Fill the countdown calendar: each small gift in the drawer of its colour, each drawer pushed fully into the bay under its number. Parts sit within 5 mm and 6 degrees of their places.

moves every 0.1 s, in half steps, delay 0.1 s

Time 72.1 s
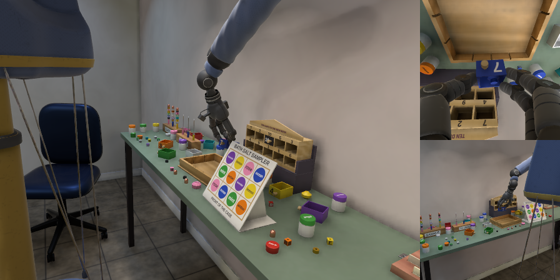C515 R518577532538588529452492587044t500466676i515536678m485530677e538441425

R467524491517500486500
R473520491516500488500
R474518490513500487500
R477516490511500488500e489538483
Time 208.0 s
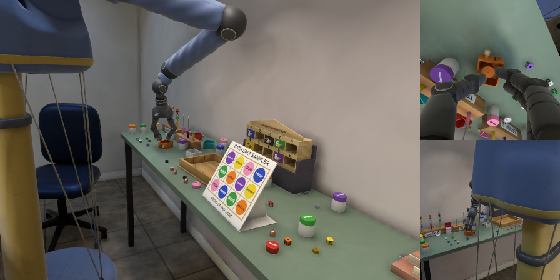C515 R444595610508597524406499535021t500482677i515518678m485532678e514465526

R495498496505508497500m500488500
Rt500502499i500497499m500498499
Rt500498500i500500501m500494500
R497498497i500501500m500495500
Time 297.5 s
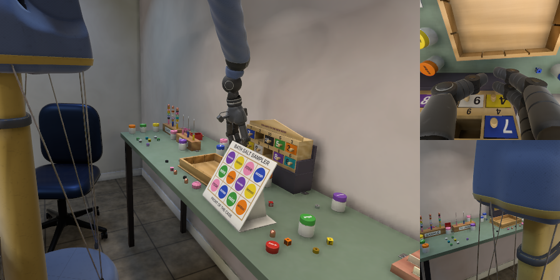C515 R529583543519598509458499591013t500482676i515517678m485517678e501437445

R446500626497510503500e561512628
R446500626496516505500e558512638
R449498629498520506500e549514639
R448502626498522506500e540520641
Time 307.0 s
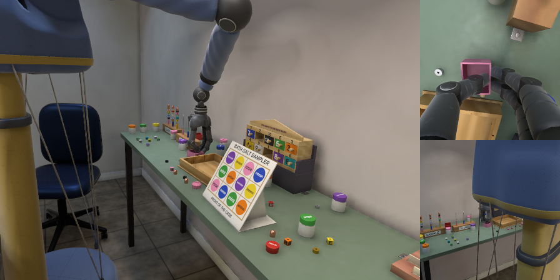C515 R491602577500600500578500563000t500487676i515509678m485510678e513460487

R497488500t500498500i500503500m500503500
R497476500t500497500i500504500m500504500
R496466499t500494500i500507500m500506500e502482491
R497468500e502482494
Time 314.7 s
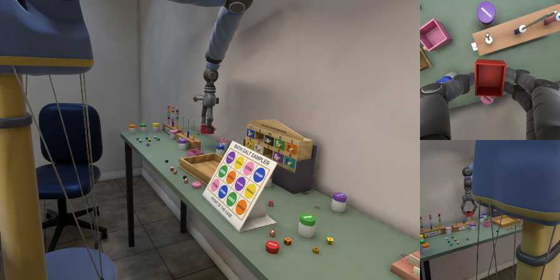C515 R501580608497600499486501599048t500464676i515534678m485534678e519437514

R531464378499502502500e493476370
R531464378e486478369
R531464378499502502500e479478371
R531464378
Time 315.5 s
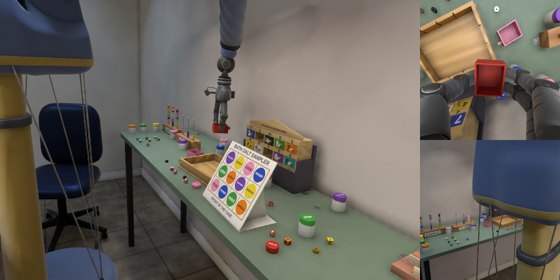C515 R515565555496600500490500599048t500464676i515534678m485534678e507430456

R528464378499508502500
R529466376499510502500
R529466376500510500500
R529466376498510499500
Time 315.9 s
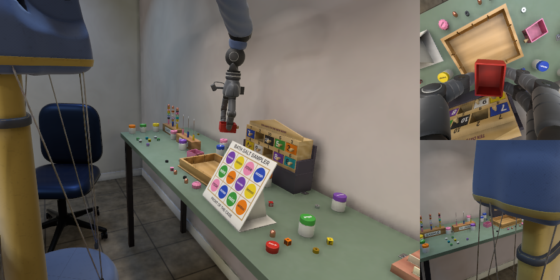C515 R522558528495600500495499600048t500464676i515534678m485534678e492432431

R527466375498510499500
R526468377499510502500
R527472375500508500500
R527476375498508499500e427526435
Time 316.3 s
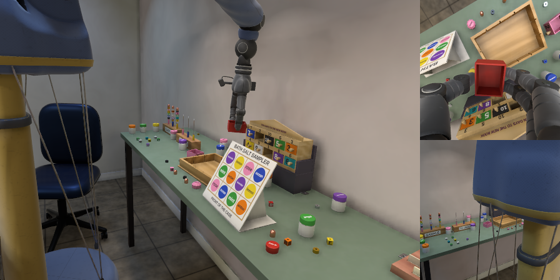C515 R528551502495600501503499600048t500464676i515534678m485534678e475434412

R527478372498510499500e427534440
R527478372498510499500
R528484368498510499500
R527490369498508499500
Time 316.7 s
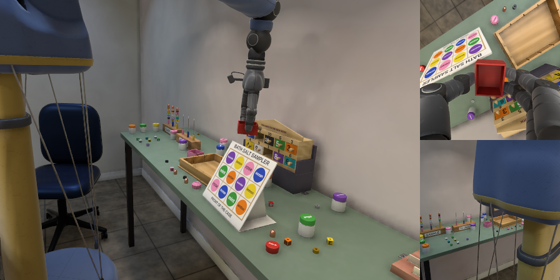C515 R535547471496600502510498599048t500464676i515534678m485534678e460440400

R527490372498508499500e453512469
R529494374498508499500e461510475
R529502374498510499500e468510482
R530506372497510497500e479502488
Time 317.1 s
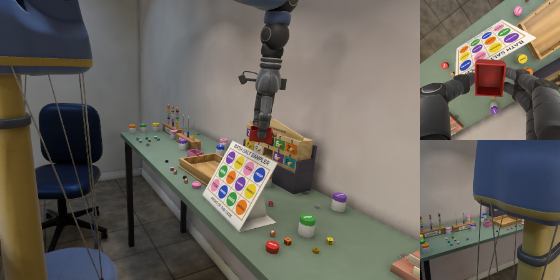C515 R542547443496600503516498599048t500464676i515534678m485534678e450442394

R530514375498510496500e486498491
R529522376498510496500e495496496
R529534379497510497500e509498505
R530546388497510497500e521498512
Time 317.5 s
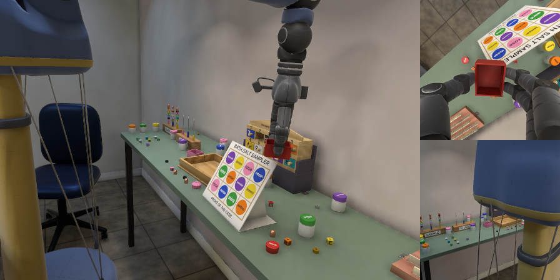C515 R548552416497600503524498597048t500464676i515534678m485534678e447442392

R526560405497508497500e527500517
R521572421495508496500e535500521
R519588436495506496500e548500529
R520600444495506496500e561504539
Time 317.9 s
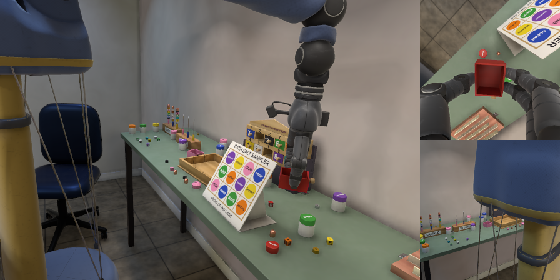C515 R553568398497600503529498596048t500464676i515534678m485534678e453442396

R518598450495506496500e567506545
R517588454e575492554
R513566462498502496500e575482554
R509540476498502496500e560480547
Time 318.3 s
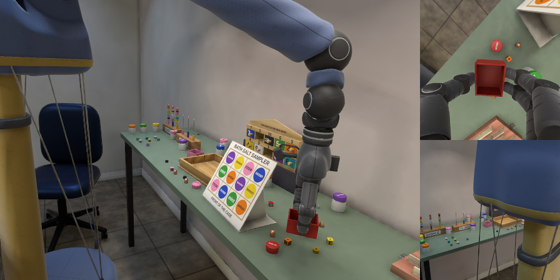C515 R557588388498600502532499595048t500464676i515534678m485534678e465441404

R504526485e553482543
R502522488e556484546
R500524487497502497500e554488547
R503522484
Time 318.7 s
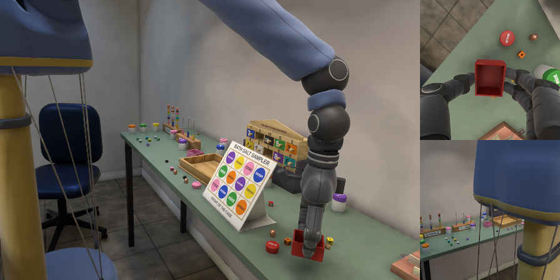C515 R558594384499600501533499594048t500464676i515534678m485534678e473438411

R505522481498502499500
R506520479498502499500
R501518483500504497500
R499512486
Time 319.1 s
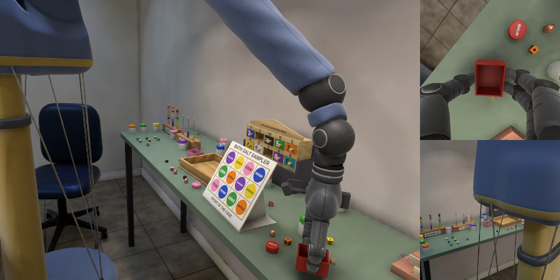C515 R560600380499600500535500594048t500464676i515534678m485534678e481439418

R495506493
R496500499498500499500
hold
R497492503
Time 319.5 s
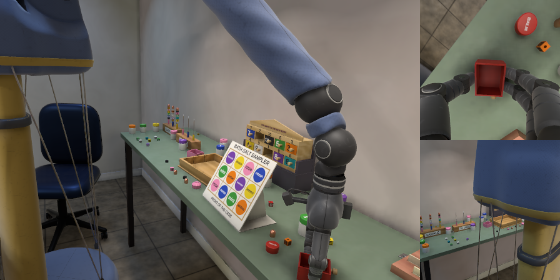C515 R560603378500600500536500593048t500464676i515534678m485534678e482440420

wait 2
Rt500509498i500492498m500493499
R496490502t500502500i500498500m500498500
R496484502t500499500i500501500m500501500
R496478502t500498500i500502500m500502500
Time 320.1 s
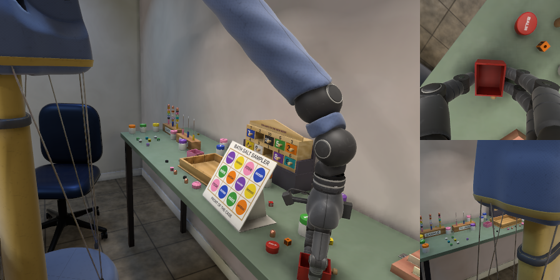C515 R560603378500600500536500593050t500463677i515535678m485535678e482440420

R496466502t500497500i500503500m500504500
R494456501t500495500i500507500m500505500
R494460501m500505500
R494472501
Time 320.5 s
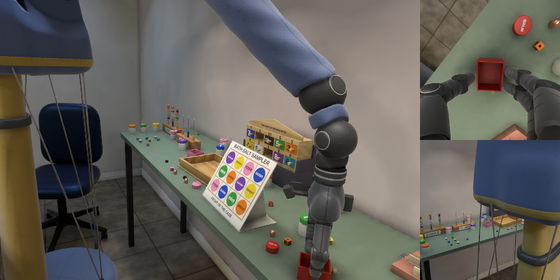C515 R560596378500600500536500593060t500458677i515541678m485540678e477438414

R495484503
hold
hold
hold
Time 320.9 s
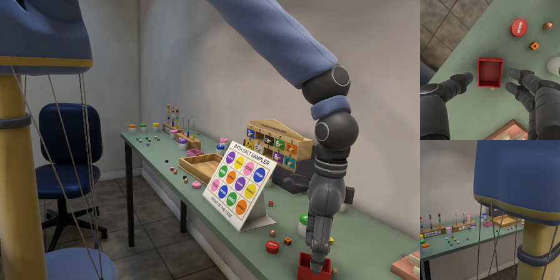C515 R560595378500600500536500593063t500457677i515542678m485541678e476437414

Rm500501500
Rt500493502i500507501m500508502
R496492502t500479504i500522503m500519503
Rt500465503i500532502m500535502
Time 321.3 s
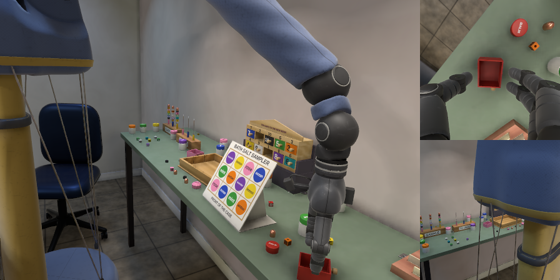C515 R560595378500600500536500593091t500442680i515557681m485555681e476437414

Rt500462498i500539498m500535499
Rt500473496
Rm500515497
Rt500495498
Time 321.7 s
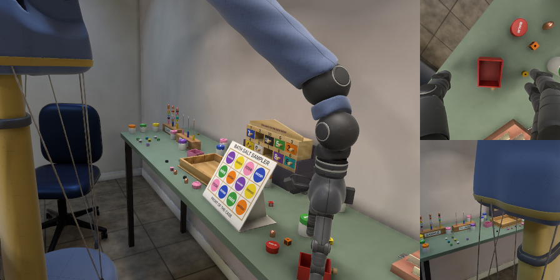C515 R560595378500600500536500593152t500409677i515589679m485588679e477437414

Rt500498499
Rt500503500i500497500m500496500
R493488502t500512500i500489500m500488500
R495484503t500512500i500489500
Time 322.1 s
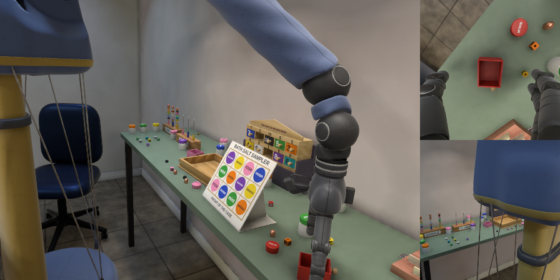C515 R560594378500600500536500593148t500414677i515584679m485583679e476437413

R493484505t500510499i500490499m500490499
R492484506t500507499i500490499m500490499
R491486508500498500500t500506500i500490500m500489500
R488490511500496500500t500506500i500489500m500488500
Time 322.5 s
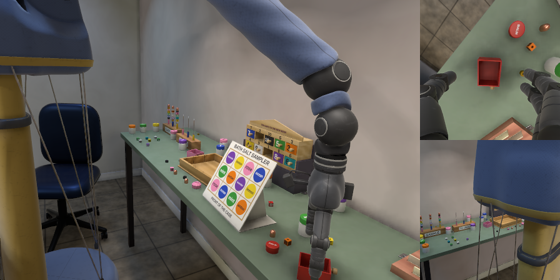C515 R559592379500600499534501594119t500427677i515569678m485568678e474437411

R487492515501494498500t500507500i500488500m500488500
R487492513500494500500t500508500i500489500m500488500e512494510
R487494513500490500500t500508500i500489500m500488500e519492515
R487496515500484500500t500508500i500488500m500488499
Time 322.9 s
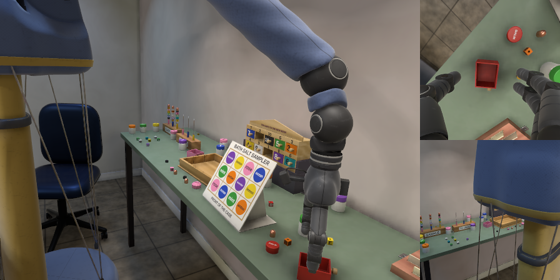C515 R558592382500600499529501596095t500436677i515555678m485552678e472435410

R489498514500480500500t500509500i500488497m500488494
R490498512500478500500t500509500i500488491m500488488
R490496512501476498500t500509500i500487485m500487484
R488496511501472498500t500509499i500488485m500489488
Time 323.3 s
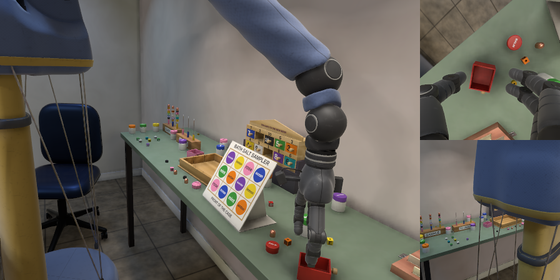C515 R556592384500600500514500599069t500446677i515539669m485537666e471433409

R487494513500468500500t500512492i500490491m500490494
R487494513500466500500t500512487i500497496m500498498
R489494514500466500500t500512484i500495499m500497500
R489494514500466500500t500511489m500498500
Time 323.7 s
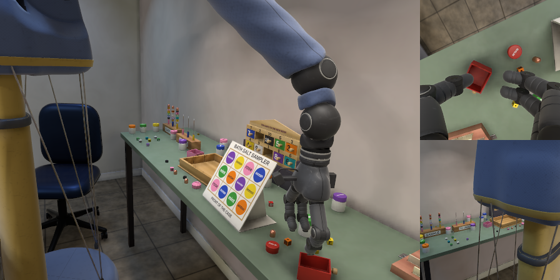C515 R555592387500600500489500599045t500462664i515530660m485529660e470432408

R489492514500466500500t500508495
R487492513501464498500t500501503i500499500
R489492514501464498500t500499503i500496499m500495499
R490492512500464500500t500499499i500500501m500499500
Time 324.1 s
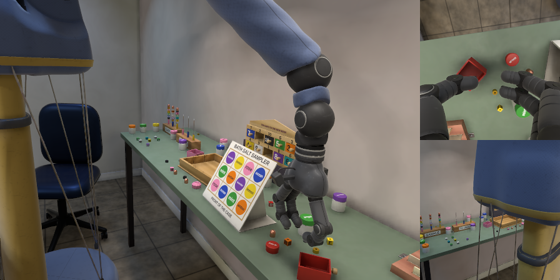C515 R553591390501600500460500592036t500467661i515526659m485525660e468430406

R489492514500464500500t500505497i500500501
R487492513500466500500t500504498i500502501m500502501
R488492511500466500500i500501500
R487494513500466500500m500501500
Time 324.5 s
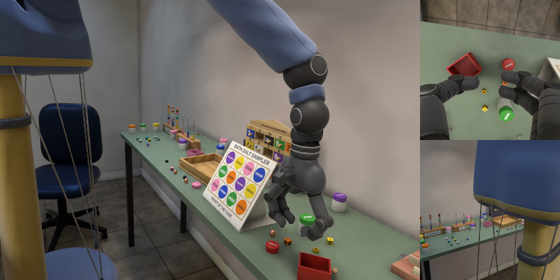C515 R551590392500600500440500580033t500471659i515527660m485527660e467429405

R490494512500466500500
R490496512500466500500
R489498514500468500500
R491498514501472498500
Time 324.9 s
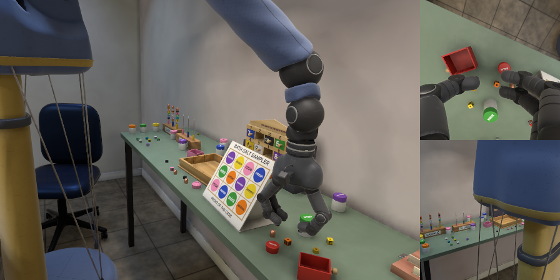C515 R549590395500600500421501561033t500471659i515527660m485527660e466427405

R491498511500476500500
R490500510500478500500
R490502512500482500500
R491502511500484500500
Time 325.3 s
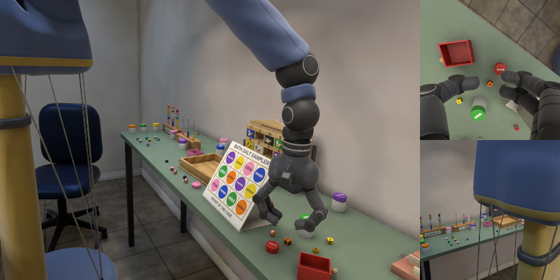C515 R548590397500600500413500549033t500471659i515527660m485527660e466427405

R490506512500488500500
R489510514500492500500
R487512515
R489514514501498498500
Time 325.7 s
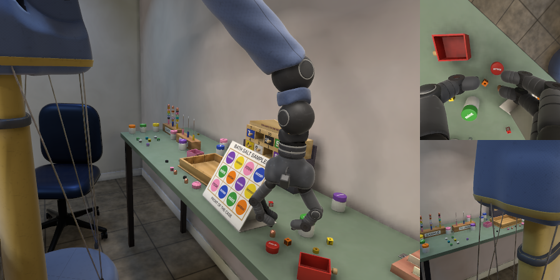C515 R546593400500600500410500543033t500471659i515527660m485527660e467427405

R489520514501498498500
R490524512
R490526512
R490524510
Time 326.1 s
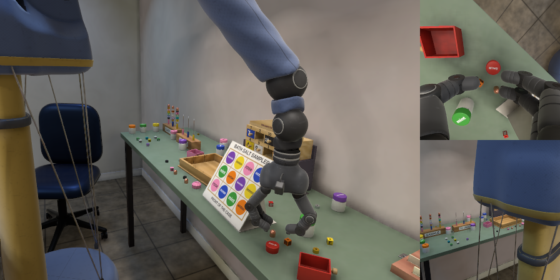C515 R545599402501600500410500543033t500471659i515527660m485527660e469429407

R494518508500500500500
R495512503
R496510502
R497508500
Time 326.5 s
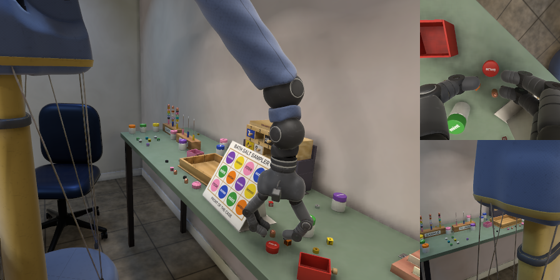C515 R544603403500600500409500543033t500471659i515527660m485527660e471430409

hold
hold
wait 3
R496496502
hold
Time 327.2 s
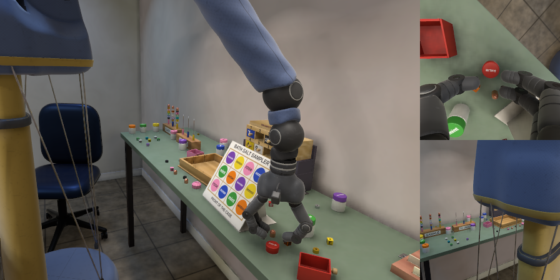C515 R544604404500600500409500543033t500471659i515527660m485527660e472431409

hold
hold
R494498495
R492500491
R492504491
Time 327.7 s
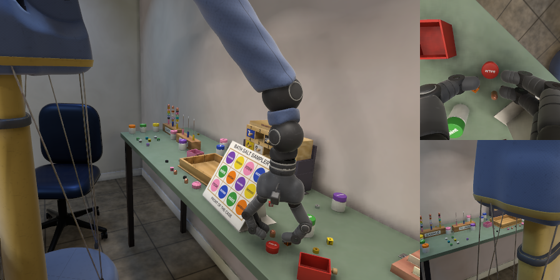C515 R543604402500600500410500543033t500471659i515527660m485527660e472431409

R495506493
R495508496
R496508499
R496504502
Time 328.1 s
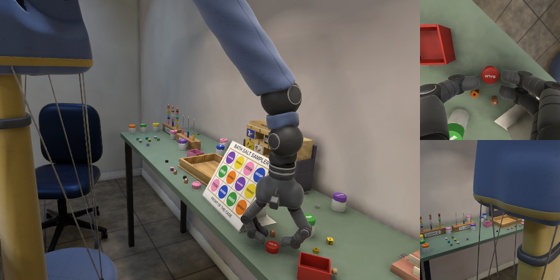C515 R543607402500600500409500542033t500471659i515527660m485527660e473432410

R497500500500498500500
R497496500
R497496500500500500500
Rt500504500i500496500m500496500
Rt500505500i500495500m500495500
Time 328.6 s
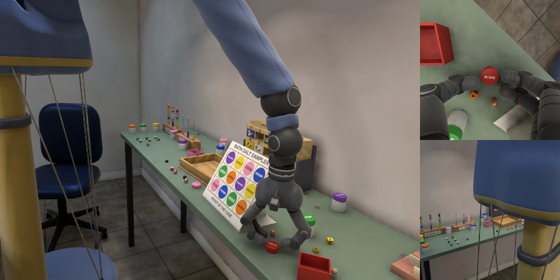C515 R543607402500600500409500542032t500472659i515526660m485526660e473432410

Ri500495500m500495500
Rt500503500i500495500m500495500
Rt500503500i500495500m500495500
Rt500499499i500499499m500500499
